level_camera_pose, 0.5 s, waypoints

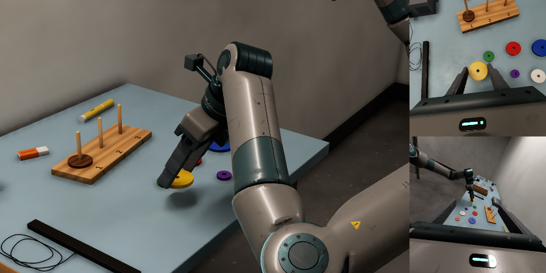R 231 284 1377, -54 23 -81, -83 -27 48, 128. L -40 544 975, -42 87 27, 55 0 84, 59. Camera 607, 1 44 90, 100 -2 0
R558571594446523419417473548128 L490636494458587527555500584059

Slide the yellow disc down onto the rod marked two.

L461619527463586535569500573049
